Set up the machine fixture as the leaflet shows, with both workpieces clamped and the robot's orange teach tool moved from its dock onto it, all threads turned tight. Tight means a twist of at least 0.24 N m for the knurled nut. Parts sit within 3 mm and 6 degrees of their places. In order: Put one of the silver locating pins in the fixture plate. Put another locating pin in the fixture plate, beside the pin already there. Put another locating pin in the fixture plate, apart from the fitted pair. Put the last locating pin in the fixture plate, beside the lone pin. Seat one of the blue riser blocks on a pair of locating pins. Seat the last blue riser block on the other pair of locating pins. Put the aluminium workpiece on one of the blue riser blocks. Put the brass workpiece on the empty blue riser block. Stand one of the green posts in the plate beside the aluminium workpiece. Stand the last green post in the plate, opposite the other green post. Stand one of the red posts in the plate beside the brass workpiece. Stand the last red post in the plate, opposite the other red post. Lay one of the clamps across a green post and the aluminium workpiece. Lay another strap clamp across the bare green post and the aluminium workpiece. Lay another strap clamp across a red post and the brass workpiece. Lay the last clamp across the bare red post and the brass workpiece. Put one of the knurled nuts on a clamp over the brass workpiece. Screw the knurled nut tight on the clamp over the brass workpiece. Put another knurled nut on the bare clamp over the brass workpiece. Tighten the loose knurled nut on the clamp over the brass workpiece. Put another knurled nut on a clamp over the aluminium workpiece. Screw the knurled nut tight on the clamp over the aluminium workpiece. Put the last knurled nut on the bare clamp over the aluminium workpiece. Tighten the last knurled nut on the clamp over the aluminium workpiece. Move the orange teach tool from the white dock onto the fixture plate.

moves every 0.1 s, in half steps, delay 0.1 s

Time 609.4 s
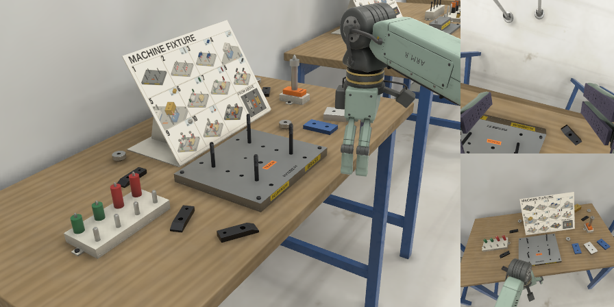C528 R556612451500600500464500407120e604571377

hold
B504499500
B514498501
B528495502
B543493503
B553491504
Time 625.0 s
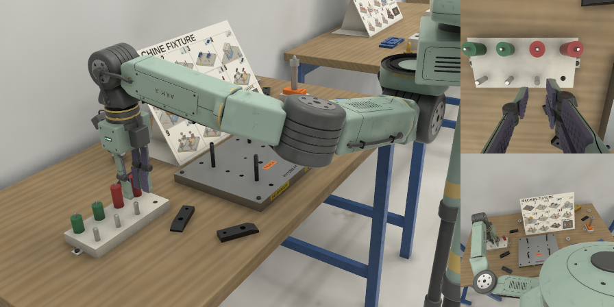C528 R448625457500600500560500580026e527582418

R499530501
R499538501
R499536501
R500530500500500500482
R500520500
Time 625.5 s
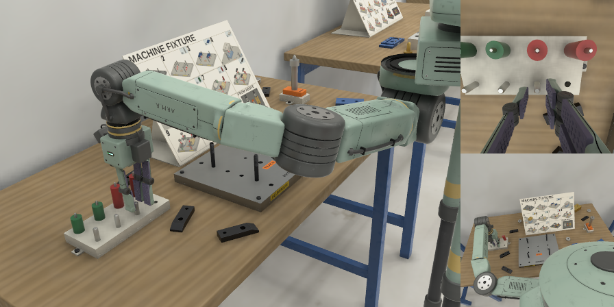C528 R447633457500600500560500580026e527585417

R500512500
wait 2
R500500500
hold
R500500500500500500497
hold
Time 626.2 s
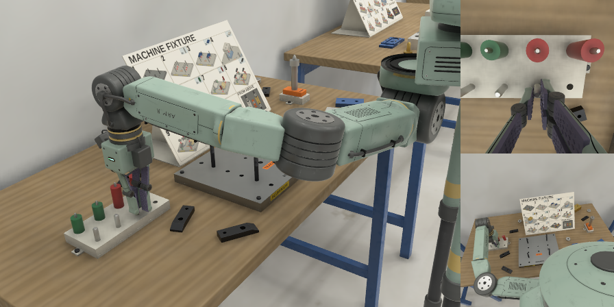C528 R447635457500600500560500580009e527587417

hold
R500492500
R500482500
R503468503
R507458507
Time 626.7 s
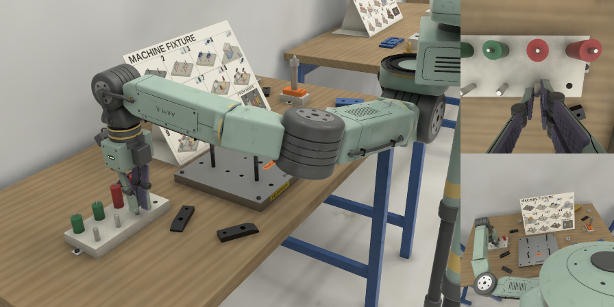C528 R447634457500600500560500580009e527586417

R519450520
R533446535
R554454554
R568464568
R575472575
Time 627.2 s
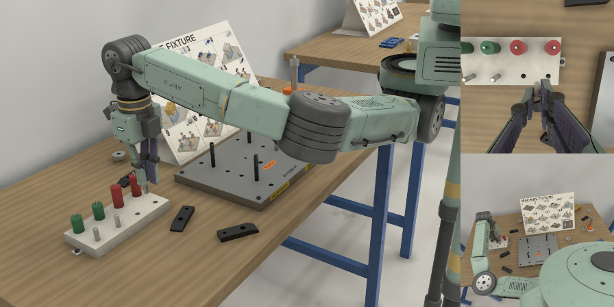C528 R454621464499600500560500580009e529579417

R575472578
R576474580
R576474577
R577474578
R576478580
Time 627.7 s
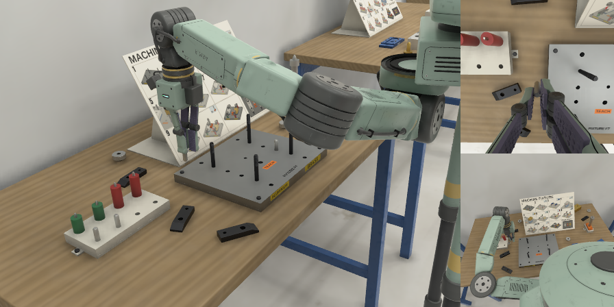C528 R474614484499600500560501580009e532573417

R576486580
R579496582
R579512582
R575526578e475494529
R575536578e460516533
